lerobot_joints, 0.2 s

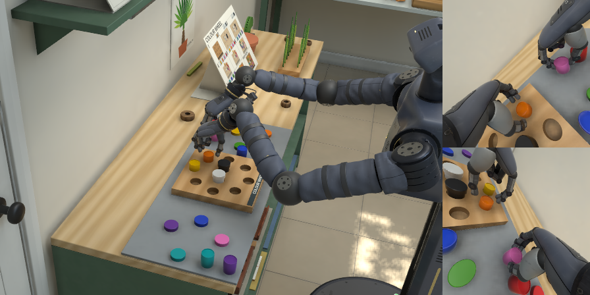R joints 59 27 -44 66 63 -67 -18, 694 -186 50, 0 0 -100, 77 64 0, 27, tips 15 28 123, 23 70 125, 5 69 124, -10 40 63, -21 40 57. L joints 62 5 -55 71 28 -78 39, 669 -19 77, 1 -1 -100, -98 18 -1, 45, tips 15 -17 125, 24 -77 126, 6 -77 126, -9 -40 60, -21 -40 55. Torso joints 631. Base. Camera 277 1460 1111, 19 -81 -55, -96 -27 7
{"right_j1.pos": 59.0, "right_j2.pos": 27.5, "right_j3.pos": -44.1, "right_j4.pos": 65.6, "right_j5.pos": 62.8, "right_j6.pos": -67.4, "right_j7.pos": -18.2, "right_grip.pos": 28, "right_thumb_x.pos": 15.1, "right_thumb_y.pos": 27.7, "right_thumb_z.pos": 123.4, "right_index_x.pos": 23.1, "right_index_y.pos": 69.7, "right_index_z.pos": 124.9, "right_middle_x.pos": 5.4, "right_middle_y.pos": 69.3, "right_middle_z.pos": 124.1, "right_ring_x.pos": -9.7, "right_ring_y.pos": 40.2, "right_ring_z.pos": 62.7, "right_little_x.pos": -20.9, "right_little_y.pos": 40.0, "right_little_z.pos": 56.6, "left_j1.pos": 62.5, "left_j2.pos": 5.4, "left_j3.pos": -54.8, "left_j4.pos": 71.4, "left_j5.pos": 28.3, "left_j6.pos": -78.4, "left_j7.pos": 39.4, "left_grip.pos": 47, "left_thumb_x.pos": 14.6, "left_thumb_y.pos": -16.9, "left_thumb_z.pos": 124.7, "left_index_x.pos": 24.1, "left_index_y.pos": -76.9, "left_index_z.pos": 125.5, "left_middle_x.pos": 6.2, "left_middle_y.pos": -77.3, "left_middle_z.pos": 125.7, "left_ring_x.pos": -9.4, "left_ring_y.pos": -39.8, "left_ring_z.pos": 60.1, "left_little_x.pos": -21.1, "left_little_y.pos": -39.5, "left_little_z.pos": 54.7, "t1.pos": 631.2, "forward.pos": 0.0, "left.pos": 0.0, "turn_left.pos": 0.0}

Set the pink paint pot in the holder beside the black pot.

{"right_j1.pos": 60.0, "right_j2.pos": 28.6, "right_j3.pos": -45.8, "right_j4.pos": 68.2, "right_j5.pos": 63.3, "right_j6.pos": -68.0, "right_j7.pos": -15.0, "right_grip.pos": 13, "right_thumb_x.pos": 19.9, "right_thumb_y.pos": 68.0, "right_thumb_z.pos": 103.1, "right_index_x.pos": 20.5, "right_index_y.pos": 45.6, "right_index_z.pos": 116.9, "right_middle_x.pos": 5.7, "right_middle_y.pos": 47.3, "right_middle_z.pos": 115.2, "right_ring_x.pos": -9.7, "right_ring_y.pos": 40.2, "right_ring_z.pos": 59.7, "right_little_x.pos": -20.9, "right_little_y.pos": 40.0, "right_little_z.pos": 54.6, "left_j1.pos": 61.4, "left_j2.pos": 11.5, "left_j3.pos": -53.4, "left_j4.pos": 80.3, "left_j5.pos": 31.2, "left_j6.pos": -81.8, "left_j7.pos": 38.4, "left_grip.pos": 52, "left_thumb_x.pos": 14.7, "left_thumb_y.pos": -15.1, "left_thumb_z.pos": 124.7, "left_index_x.pos": 24.1, "left_index_y.pos": -79.0, "left_index_z.pos": 125.5, "left_middle_x.pos": 6.2, "left_middle_y.pos": -79.4, "left_middle_z.pos": 125.6, "left_ring_x.pos": -9.4, "left_ring_y.pos": -39.8, "left_ring_z.pos": 64.1, "left_little_x.pos": -21.1, "left_little_y.pos": -38.5, "left_little_z.pos": 57.7, "t1.pos": 631.5, "forward.pos": -0.2, "left.pos": 0.0, "turn_left.pos": 0.0}
